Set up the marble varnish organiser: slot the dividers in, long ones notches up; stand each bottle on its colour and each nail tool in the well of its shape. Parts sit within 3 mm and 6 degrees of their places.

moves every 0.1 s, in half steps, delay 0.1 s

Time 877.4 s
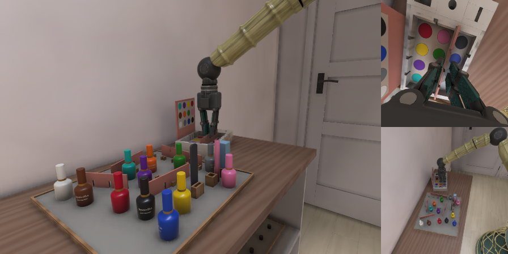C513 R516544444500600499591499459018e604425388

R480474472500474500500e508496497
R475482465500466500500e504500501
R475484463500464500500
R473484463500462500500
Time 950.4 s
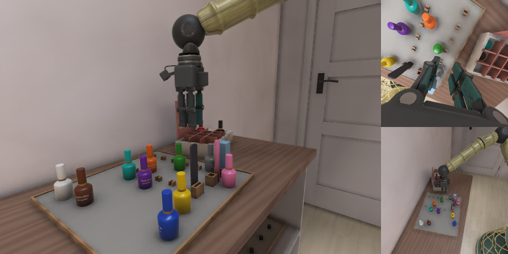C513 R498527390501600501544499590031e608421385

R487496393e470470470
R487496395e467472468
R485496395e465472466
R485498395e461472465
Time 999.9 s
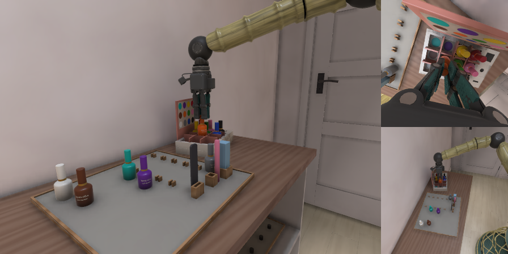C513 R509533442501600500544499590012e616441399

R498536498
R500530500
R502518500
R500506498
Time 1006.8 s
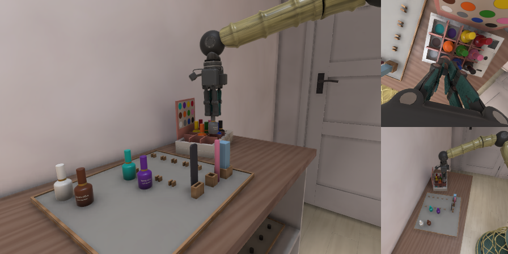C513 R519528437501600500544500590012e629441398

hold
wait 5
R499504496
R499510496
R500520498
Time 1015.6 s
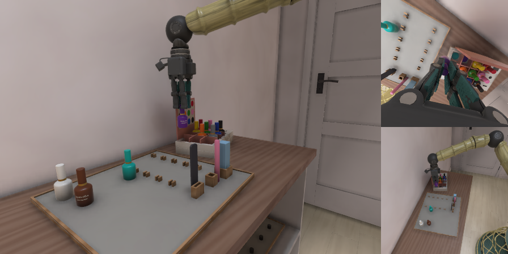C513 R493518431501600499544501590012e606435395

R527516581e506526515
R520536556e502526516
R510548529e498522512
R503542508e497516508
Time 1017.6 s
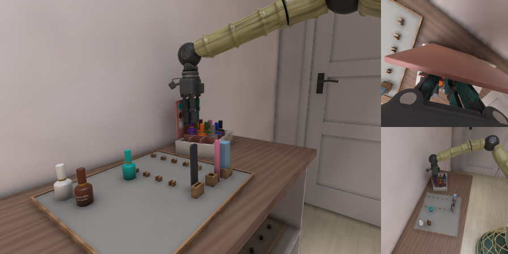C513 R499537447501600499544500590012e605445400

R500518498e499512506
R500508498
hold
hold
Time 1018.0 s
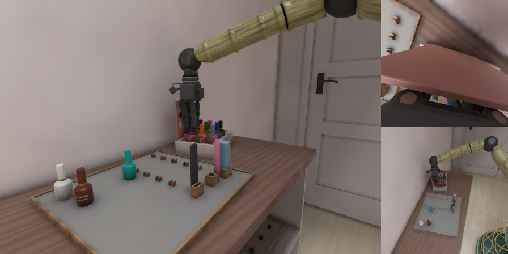C513 R499540447501600500544500590012e605446401

R500500498502500500514
hold
hold
hold
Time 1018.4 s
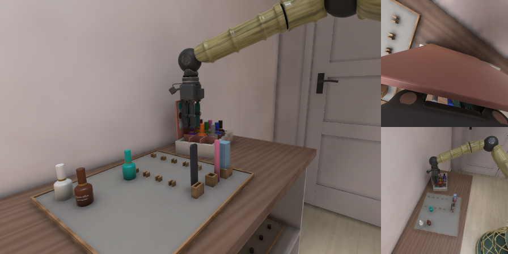C513 R499540447501600500544499590027e605446401

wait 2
R500486498
R499474496
R496460488
R494454473500500500505
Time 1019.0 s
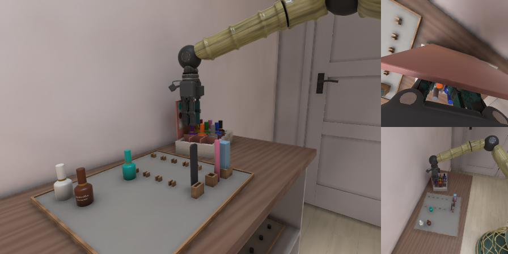C513 R499534445501600500544499590027e605444400

R486462443e504476487
R476476416e498474486
R468488401e488472484
R466496400e479472481
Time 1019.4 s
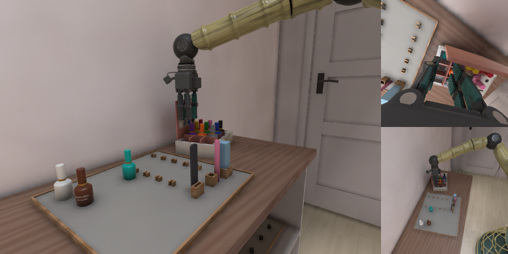C513 R494529430501600501544499590032e605438396

R462500398e471474480
R458500403e465476479
R452500404e456476476
R449500406e450480475
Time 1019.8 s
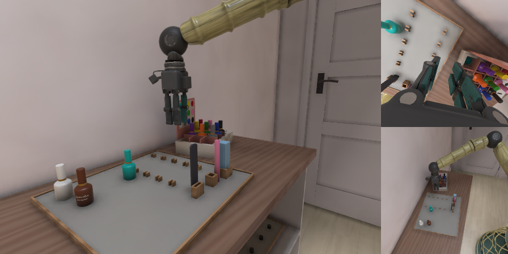C513 R483530407501600501544499590032e597432392

R443500409e444480471
R441502411e439484470
R438500416e435486469
R434500418e431490467
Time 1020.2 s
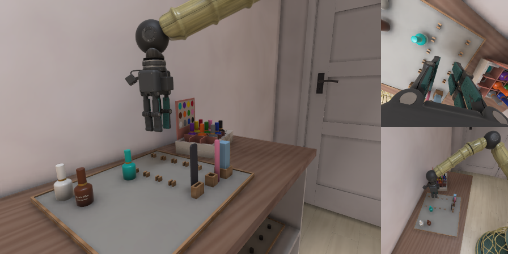C513 R472530391501600501544499590032e583428385

R429500423e429492465
R425502424e424498464
R421500428
R420500432
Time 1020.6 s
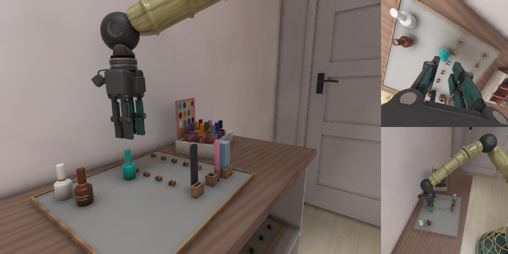C513 R453530373501600501544499590032e567427377

R416500435
R417502439e424518460
R413504443e424526462
R416508451
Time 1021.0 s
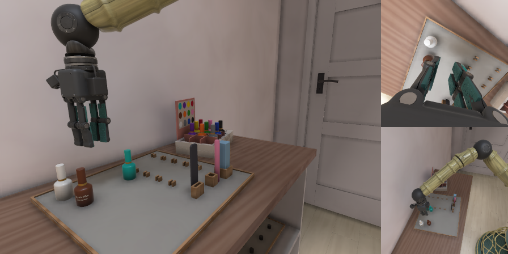C513 R437531362501600501544499590032e549430367

R432516461
R454522474
R478522489
R494520497
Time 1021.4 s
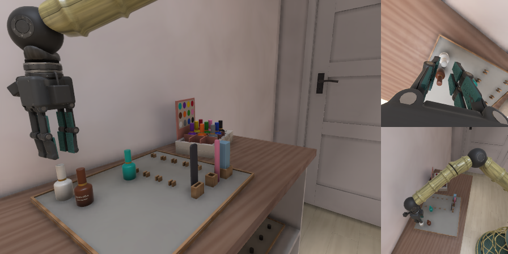C513 R426536356501600500544499590032e539435362

hold
hold
hold
hold
R500500500
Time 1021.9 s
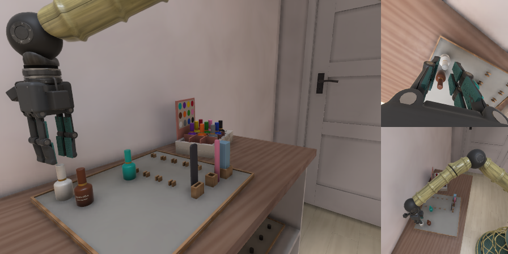C513 R426537356501600500544499590032e538435362

R500500500
hold
R500502502
hold
R500500500
hold
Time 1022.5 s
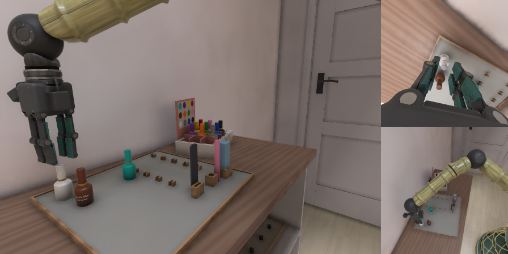C513 R426537356501600500544499590032e538435362

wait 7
R502508498
R502518498
R500524500
R500526500
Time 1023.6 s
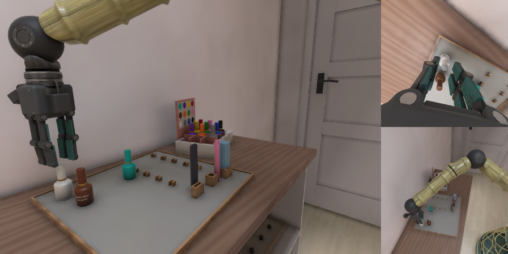C513 R426539356501600500544499590032e537436362

R500520500e497514508
R500514500e499512508
Re499506504
hold
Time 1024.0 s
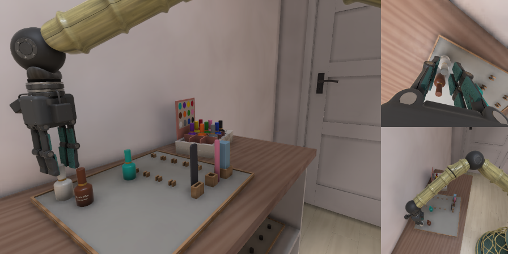C513 R426543356501600500544499590032e537439363

hold
R500500500500500500469
hold
hold
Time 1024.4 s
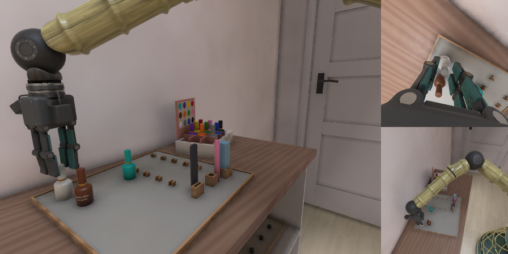C513 R426543356501600500544499590018e537439363

hold
hold
hold
R500486498
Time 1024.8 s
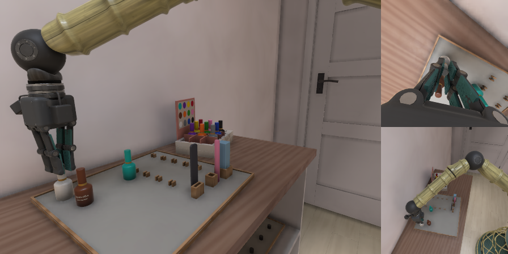C513 R426543356501600500544499590012e537439363

R502470500
R504444501
R509424507
R521416517
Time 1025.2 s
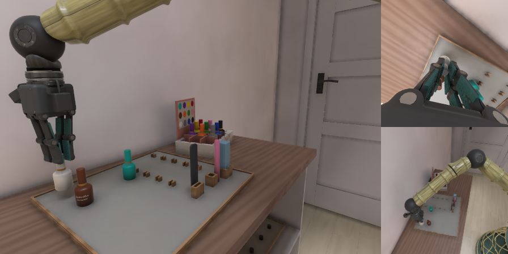C513 R427533357501600501544499590012e540434362

R534424528e547468518
R550442540
R559462550
R571482559
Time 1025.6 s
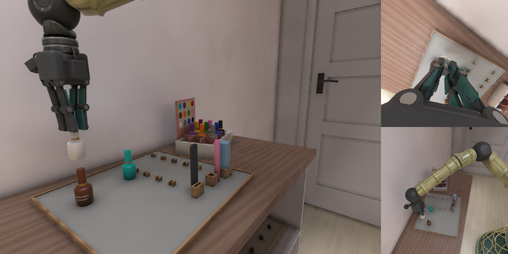C513 R439520366500600500544500590012e552427367

R578494564e575492546
R582500567e580498550
R582500569e579498546
R584498569e580498541
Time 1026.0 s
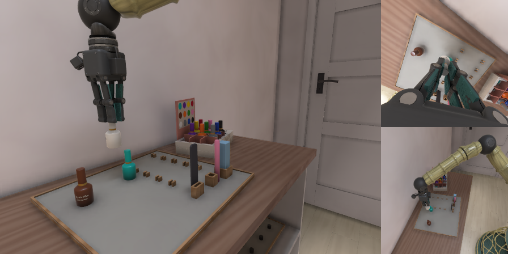C513 R457520381500600500544500590012e570425377

R582498565e578502540
R582500567
R582500567
R582500569e581510533
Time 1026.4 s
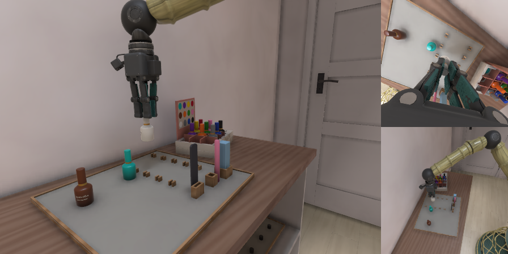C513 R475520396500600500544500590012e588426385

R582500567e579516533
R582500567e581518531
R582500567e581518527
R582498567e578520523
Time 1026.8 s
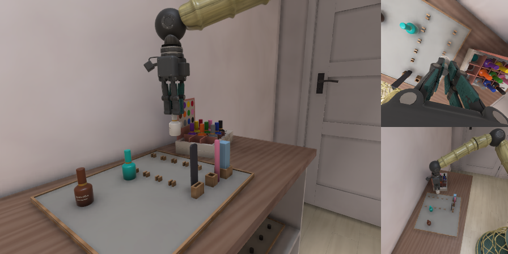C513 R491520408500600500544500590012e606430392

R582500567e578524522
R580504568e575528520
R578510564e569530519
R559520550e551528517
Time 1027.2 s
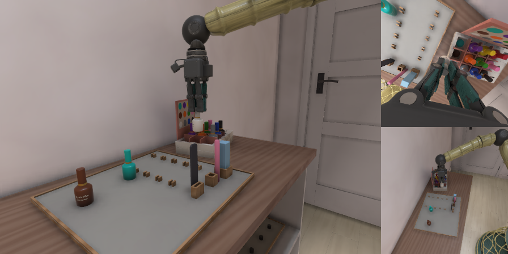C513 R510522424500600500544500590012e623436396

R541530533
R518530516
R505522503
R500510498
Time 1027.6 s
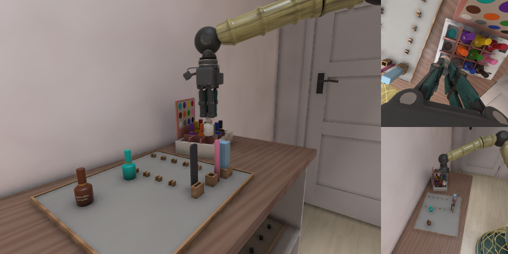C513 R514528427501600500544500590012e627440398

R500502498
hold
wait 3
R500496498
R499496496
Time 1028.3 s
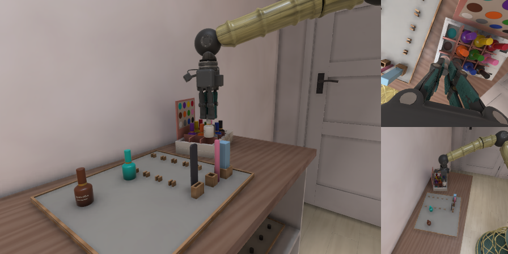C513 R514529427501600500544499590012e627440398

hold
hold
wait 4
R500504500
R500510500
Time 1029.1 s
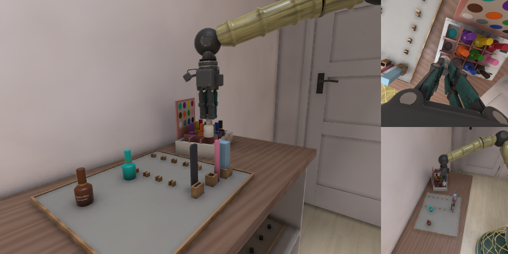C513 R514529427501600500544499590012e627440398

R500520500
R500528498
R500534498e495516509
R500534498
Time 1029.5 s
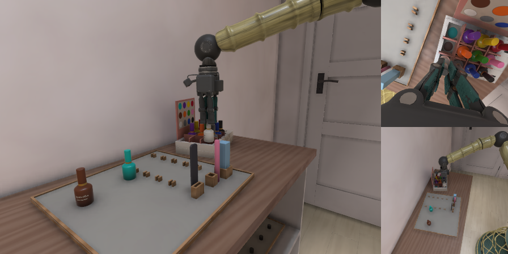C513 R514535427501600500544499590012e626442399

R500528500
R500520498
R500508498
hold
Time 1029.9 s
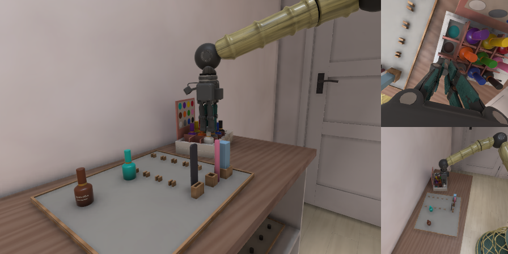C513 R514540427501600500544499590012e625443400

hold
hold
R500500498500500500514
hold
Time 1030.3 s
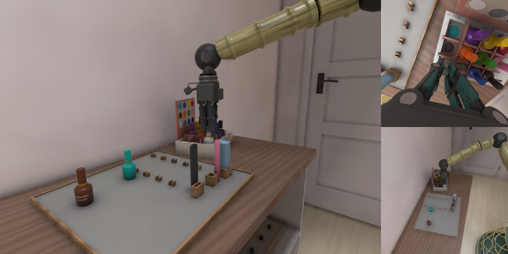C513 R514540427501600500544499590016e625443400

hold
hold
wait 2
R500484498
R498470498500500500505
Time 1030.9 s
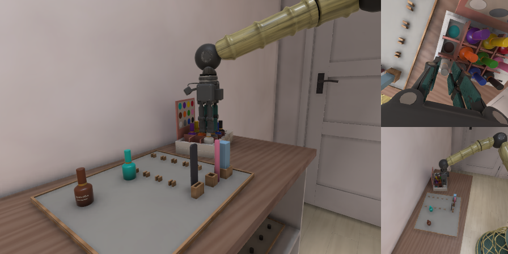C513 R514540427501600500544500590027e625443400

R490462489
R478464475e487484492
R457474449e464478489
R436486430e441470484
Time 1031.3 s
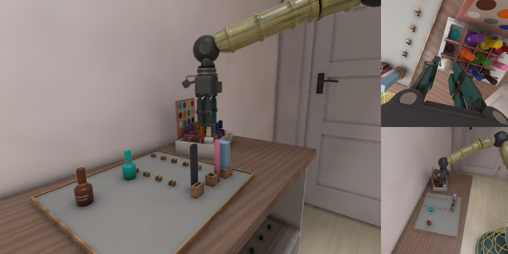C513 R511532424500600500544500590032e622439398

R424492418e426468478
R421496414e422470477
R426498415e424474476
R424498418e422476475
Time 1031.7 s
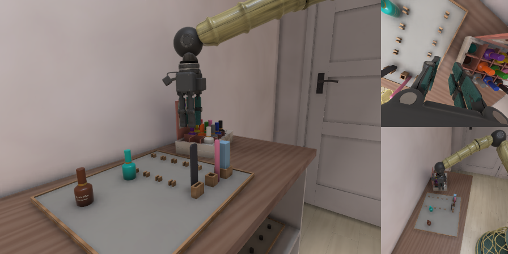C513 R495531407501600501544499590032e605432393

R424498416e421480471
R424498416e421482469
R424498418e421486467
R424498418e422488464
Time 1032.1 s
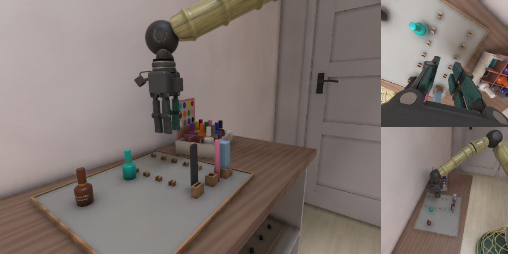C513 R478531389501600501544499590032e587428386

R424498418e422490462
R424498416e422492460
R424498418e422496458
R424500416e423498456
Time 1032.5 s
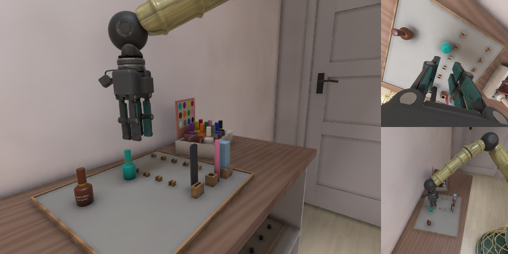C513 R461531371501600500544499590032e569426377

R424502418e423502454
R428504421e427504454
R441512436e438508462
R457520453e454512474
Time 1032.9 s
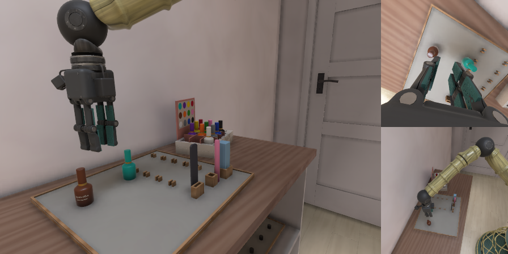C513 R445531354501600501544499590032e553427368

R478524475
R493522493
R500512500
hold
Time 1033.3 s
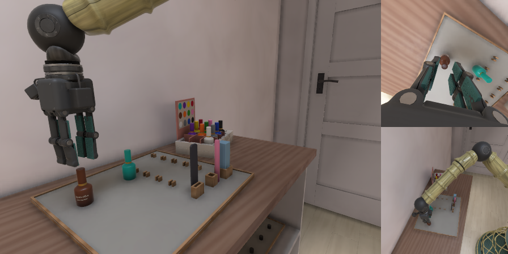C513 R441536350501600500544499590032e549429366

hold
hold
hold
R502500500
R502500502
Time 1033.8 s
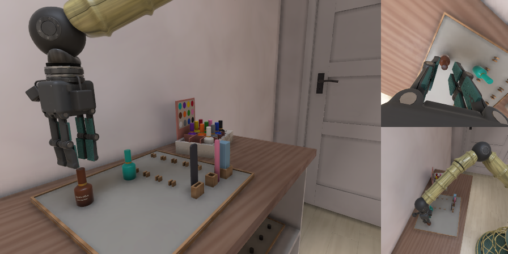C513 R441536350501600500544500590032e549429366

hold
hold
hold
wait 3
R500510498
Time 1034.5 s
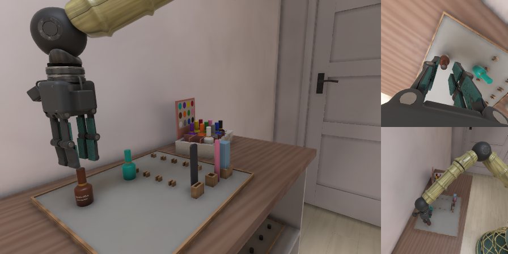C513 R441536350501600500544500590032e549429366

R500518498
R500526498
R500526500
R500520500
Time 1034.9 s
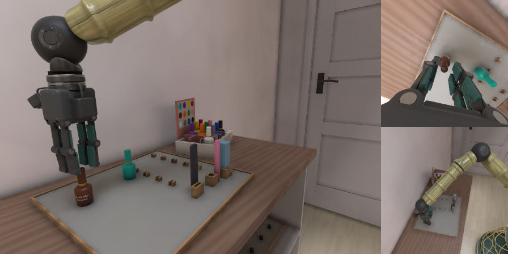C513 R441541350501600500544499590032e548430366

R500514500
R500508498
hold
hold
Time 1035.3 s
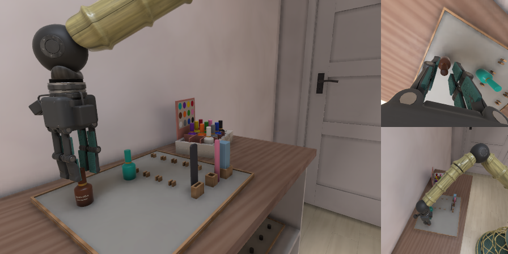C513 R441543350501600500544500590032e547431366

R502500500500500500469
hold
hold
R500498500
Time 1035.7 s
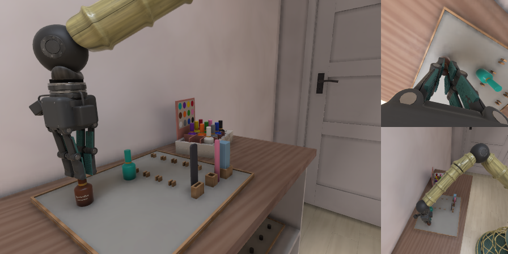C513 R441544350501600500544500590013e547431366

hold
hold
R500486500
R500470500e510494503
R503444504e521484503
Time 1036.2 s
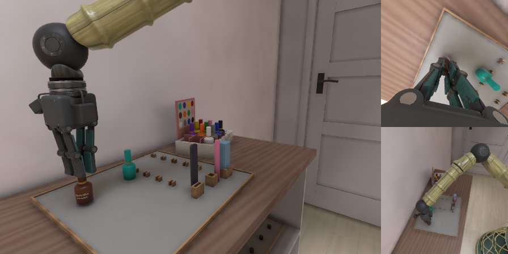C513 R441541350501600500544500590012e548430366

R507424509e531474502
R517414522e541468506
R529422536e550472513
R540442553e556482525
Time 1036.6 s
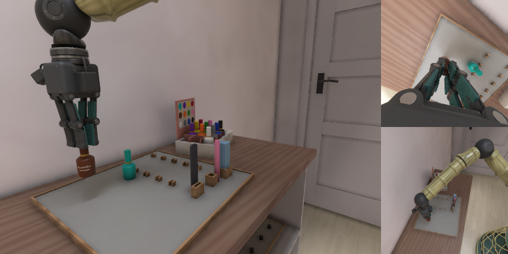C513 R445524355500600500544500590012e557424368

R549466564e559492532
R557484575e562498540
R562494582e567504543
R564500586e569508543
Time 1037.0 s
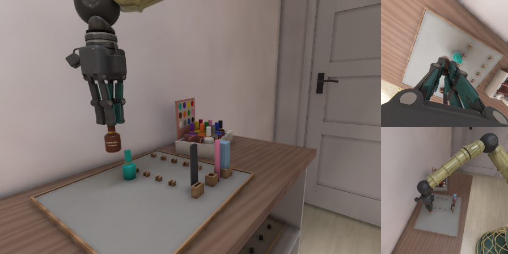C513 R457519371500600500544500590012e571424376

R564502586e568510541
R566500586e568512539
R566500586e565514535
R564500586e565516533
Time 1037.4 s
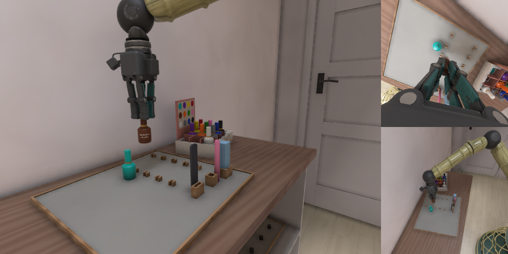C513 R471520389500600500544500590012e586426385

R564500586e563520534
R564500586e563520532
R564500584e562522528
R564500584e560522526
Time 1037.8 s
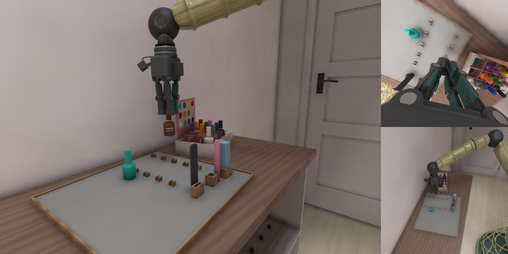C513 R485520408500600500544500590012e601431392

R564500586e558524524
R564502584e556526523
R562510580e549528521
R547522564e537526517
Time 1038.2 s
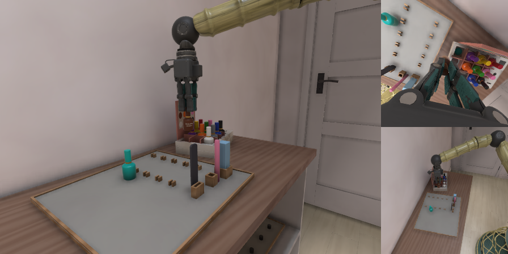C513 R501522428500600500544500590012e613437397

R532532544e520522513
R515532518e507516509
R505522503
hold
